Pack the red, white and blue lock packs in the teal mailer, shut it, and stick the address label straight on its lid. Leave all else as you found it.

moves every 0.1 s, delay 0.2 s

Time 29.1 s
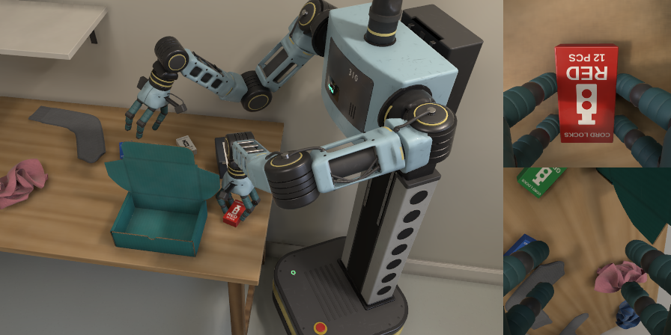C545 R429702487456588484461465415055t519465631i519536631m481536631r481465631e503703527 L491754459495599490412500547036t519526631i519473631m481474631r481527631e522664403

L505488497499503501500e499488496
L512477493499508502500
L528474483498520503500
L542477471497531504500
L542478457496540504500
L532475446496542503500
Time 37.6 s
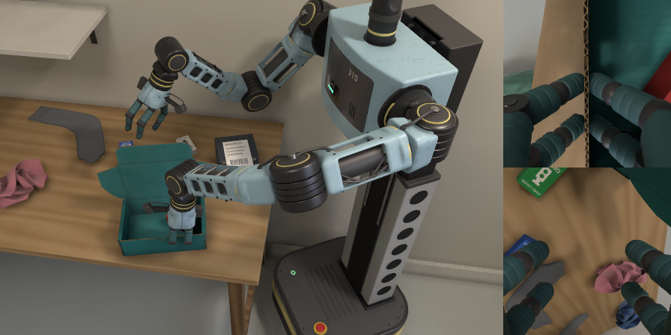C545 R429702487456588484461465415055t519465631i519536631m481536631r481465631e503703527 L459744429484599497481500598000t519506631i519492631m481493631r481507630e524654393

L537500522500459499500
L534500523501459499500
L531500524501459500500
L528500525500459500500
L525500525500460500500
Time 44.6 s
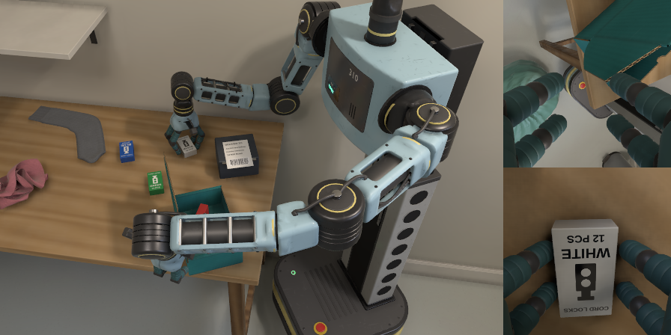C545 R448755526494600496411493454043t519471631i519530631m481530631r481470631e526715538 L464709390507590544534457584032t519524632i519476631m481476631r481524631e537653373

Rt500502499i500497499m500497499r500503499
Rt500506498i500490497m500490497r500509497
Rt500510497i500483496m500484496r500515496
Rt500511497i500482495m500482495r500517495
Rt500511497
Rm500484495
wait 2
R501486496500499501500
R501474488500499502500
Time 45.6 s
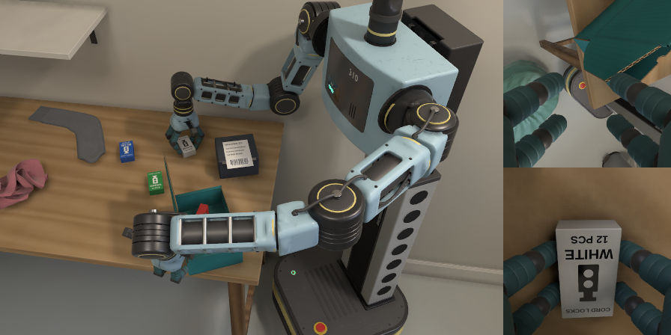C545 R448755526494600496411493454036t519474631i519527631m481526631r481474631e526715538 L464709390507590544534457584032t519524632i519476631m481476631r481524631e537653373

R502464470499498504500
R502463451497497506500
R503463437496495508500
R506465429496492509500
R513467428498484510500
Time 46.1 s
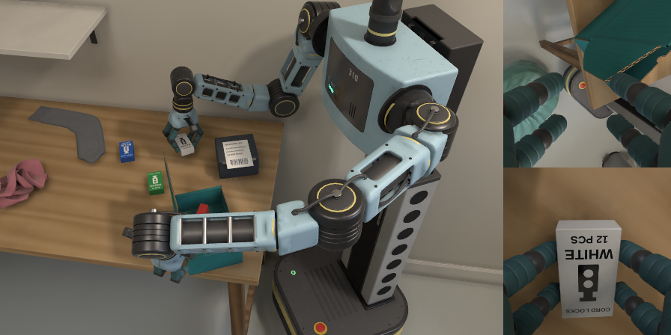C545 R448743513488599494414487451036t519474631i519527631m481526631r481474631e524715533 L464709390507590544534457584032t519524632i519476631m481476631r481524631e537653373

R520470428501476511500
R528474433503466512500e505501487
R534479437506459513500
R538483443507455513500
R538487448508453512500
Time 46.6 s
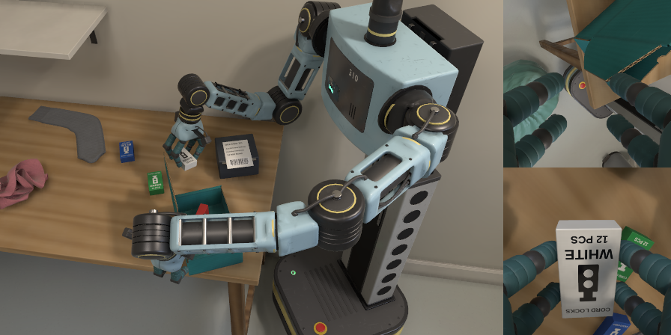C545 R455731485476596490438476426036t519474631i519527631m481526631r481474631e525715526 L464709390507590544534457584032t519524632i519476631m481476631r481524631e537653373

R536490453509452511500
R532493456509451510500
R527496459509451508500
R522498461510451507500
R517501464510450505500
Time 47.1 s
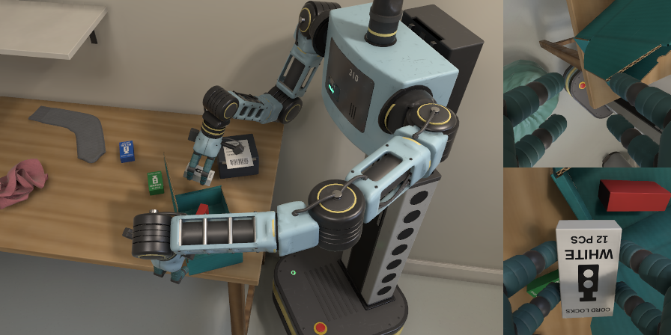C545 R468727465469594484499482402036t519474631i519527631m481526631r481474631e523714528 L464709390507590544534457584032t519524632i519476631m481476631r481524631e537653373

R513503466511450504500
R509505468511450503500
R506506469511451503500e475486487
R504507470511451502500
R503508470511451502500
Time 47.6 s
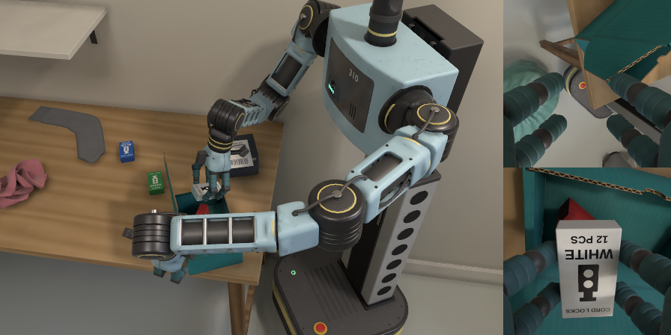C545 R473728451476595479562499422036t519474631i519527631m481526631r481474631e513710526 L464709390507590544534457584032t519524632i519476631m481476631r481524631e537653373

R502507470511451502500
R502507470511451502500
R502507470511451502500
R502507471511452502500
R502506473510455501500
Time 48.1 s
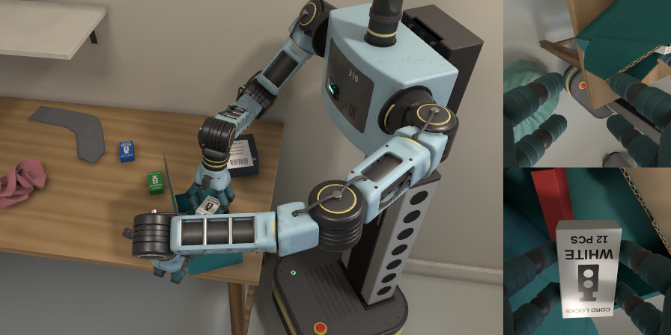C545 R474731438486597482597510479036t519474631i519527631m481526631r481474631e504702517 L464709390507590544534457584032t519524632i519476631m481476631r481524631e537653373

R502505477509461501500
R502503485506473501500
hold
R501500498
hold
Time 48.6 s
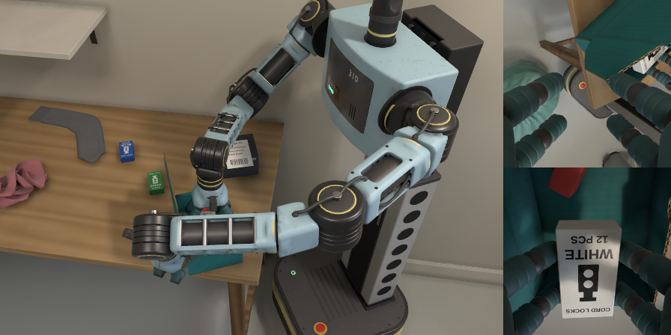C545 R475734429492599489596511527036t519474631i519527631m481526631r481474631e499694509 L464709390507590544534457584032t519524632i519476631m481476631r481524631e537653373

L501499502
hold
hold
hold
R501499502
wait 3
R500507501505500496500
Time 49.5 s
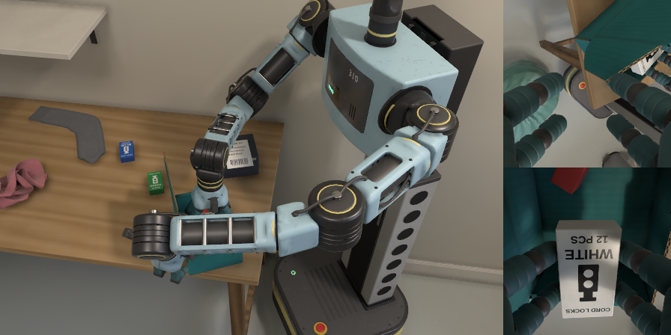C545 R475734429492599489595511529036t519474631i519527631m481526631r481474631e499694509 L464709390507590544534457584032t519524632i519476631m481476631r481524631e537653373

R500515501509500493500
R500525500510500493500
R501532500508500495500
R501536500
R501537502
R501532502
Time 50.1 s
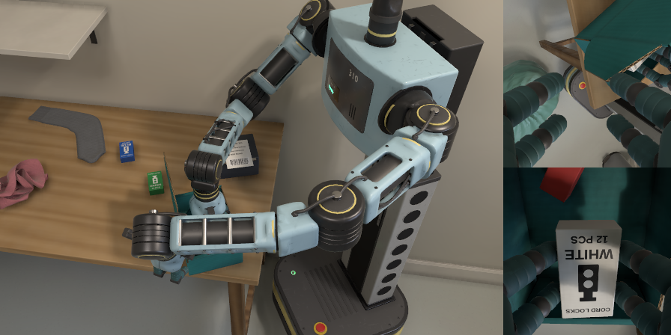C545 R475742429499600499596501529036t519474631i519527631m481526631r481474631e501692502 L464709390507590544534457584032t519524632i519476631m481476631r481524631e537653373

R501525502t500508498i500487497m500488497r500513497
R501515501t500503499i500496499m500496499r500504499
Rt500499500i500501500m500501500r500499500
R501502501t500497500i500503500m500503500r500497500
Rt500495500i500505500m500505500r500495500
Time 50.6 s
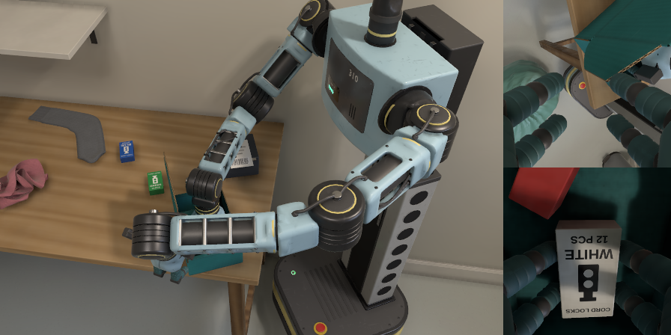C545 R475753429500600500596500529038t519474631i519528631m481527631r481473631e503694501 L464709390507590544534457584032t519524632i519476631m481476631r481524631e537653373

Rt500493500i500507500m500507500r500493500
Ri500505500m500505500r500495500
Ri500502500
Rt500499500
hold
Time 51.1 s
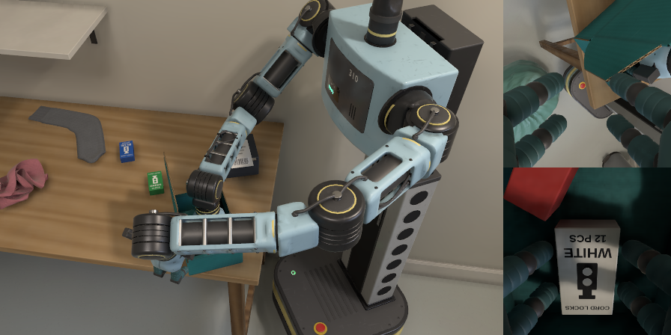C545 R475753429499600500596501529052t519466631i519534631m481534631r481466631e503694501 L464709390507590544534457584032t519524632i519476631m481476631r481524631e537653373

hold
R501484502 L502486501
R501468502t500499500i500501500m500502500r500498500 L502474499
R501453504499504500500 L503464498
R501448509498510500500 L503464499
R502458518495523502500i500501500e498509520 L502473500
R504472526492535503500
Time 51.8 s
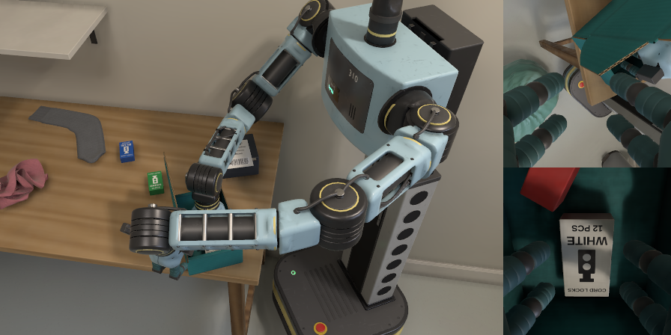C545 R475744430499600499596501527053t519465631i519535631m481535631r481465631e500693504 L464701389506590544534457584032t519524632i519476631m481476631r481524631e538650372

R505484533490544505500
R505489536489549505500
R505491537488551505500
R506492537488551505500 L502499501
R505493537488551505500e528525530
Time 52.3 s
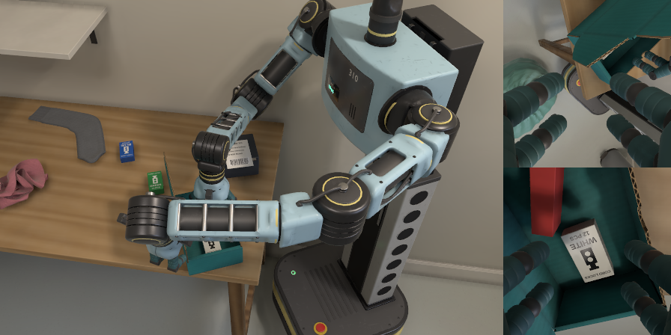C545 R476733440491599489597506477054t519465631i519535631m481536631r481464631e504702517 L464696389507590544534457584032t519524632i519476631m481476631r481524631e538648372

R504493538488551505500
R500493539488552504500
R495493541488552503500
R487494543488552502500
R479494546488552500500
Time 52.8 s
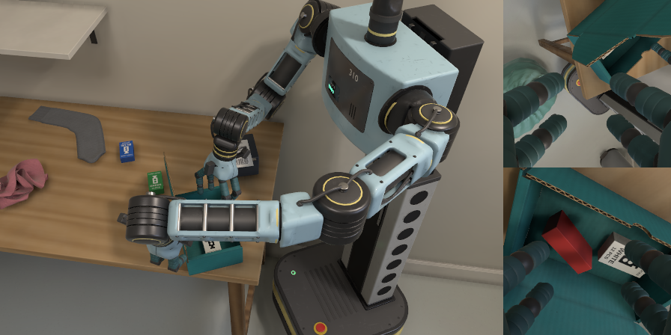C545 R477730454475595484559502419054t519465631i519535631m481536631r481464631e516711529 L465696389507590544534457584032t519524632i519476631m481476631r481524631e538648372

R466495551488551498500
R456495555487551496500
R447496558486550494500e506503502
R442497559486549494500
R438497560486548493500
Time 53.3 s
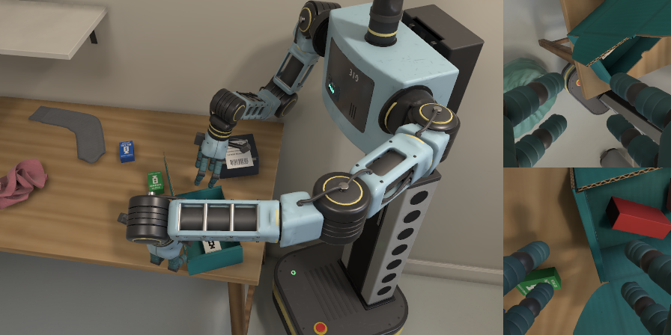C545 R465728473468594488494485401054t519465631i519535631m481536631r481464631e522714534 L465696389507590544534457584032t519524632i519476631m481476631r481524631e538648372

R437497559487547493500
R434497557488544492500
R433498554491541492500
R430498550494536491500
R428498547496532490500
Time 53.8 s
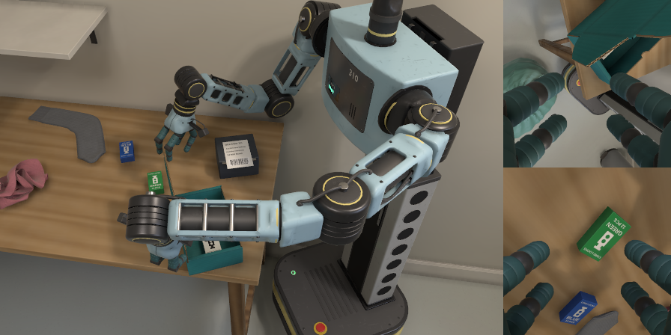C545 R440727496471595490435473429054t519465631i519535631m481536631r481464631e515711531 L465696389506590544534457584032t519524632i519476631m481476631r481524631e538648372

R426498544498529489500
R427499542498527489500
R436499536499523491500
R449498529499518493500
R469498519500512496500
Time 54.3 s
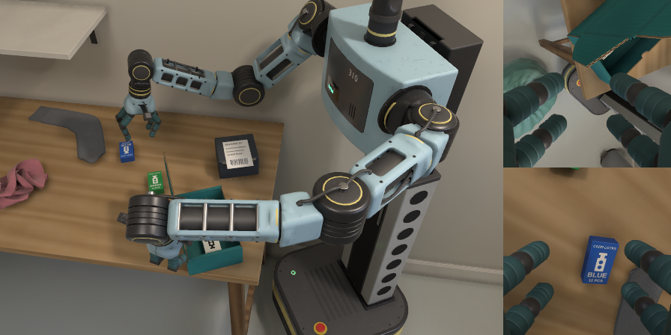C545 R411727514484599495408483464054t519465631i519535631m481536631r481464631e491691529 L464696389506590544534457584032t519524632i519476631m481476631r481524631e538648372

hold
hold
hold
hold
hold
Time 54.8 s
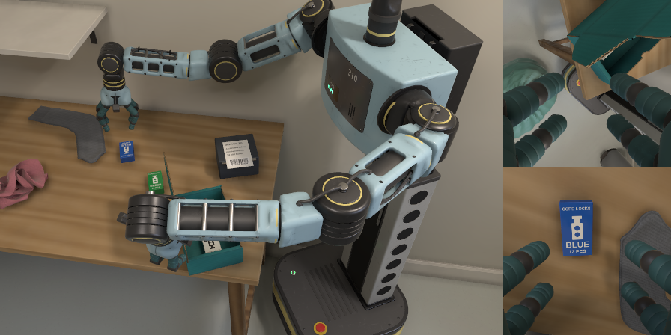C545 R401727520489599497404488476054t519465631i519535631m481536631r481464631e484678528 L465696389507590544534457584032t519524632i519476631m481476631r481524631e538648372

R502501500 L502502501
R502508500e499505499 L502508501e498506502
R502517500e498513499 L502517500e498514502
R502526501e498521499 L501526500e498523503
R501531501e499524499 L501532500e497529503
R502531500e499525499 L501531501e498530502
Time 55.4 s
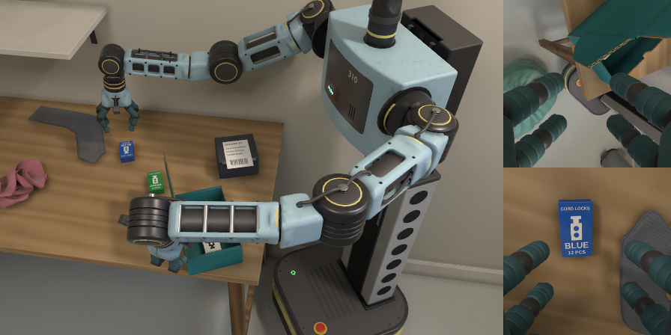C545 R401730520488599497404488476054t519465631i519535631m481536631r481464631e484682528 L465700389506590544534457584032t519524632i519476631m481476631r481524631e538651372

R502527500e499524499 L502527501e498528502
R502519500e498523499 L502519501e498524502
Re498514499
hold
hold
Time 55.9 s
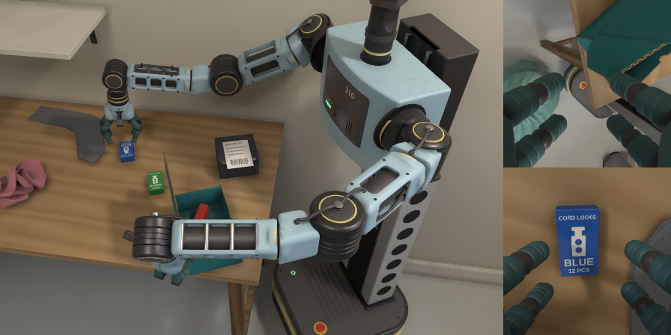C545 R401741520488599497404488476054t519465631i519535631m481536631r481464631e484692528 L465711389507590544534457584032t519524632i519476631m481476631r481524631e538662372

L502500500
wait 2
R504512501
R506524501
R506534501
R504534501
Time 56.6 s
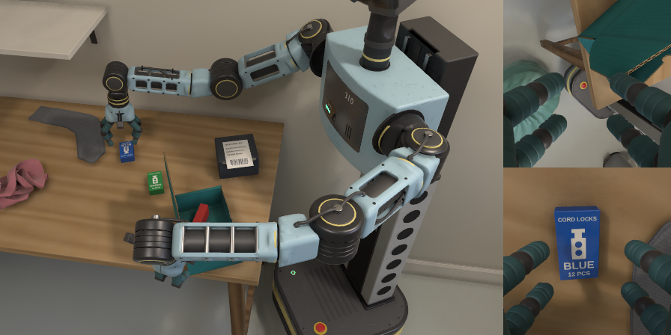C545 R401743520488599497404488476054t519465631i519535631m481536631r481464631e484694528 L465711389507590544534457584032t519524632i519476631m481476631r481524631e538662372

R503525500
hold
hold
Rt500505500i500495500m500495500r500505500
hold
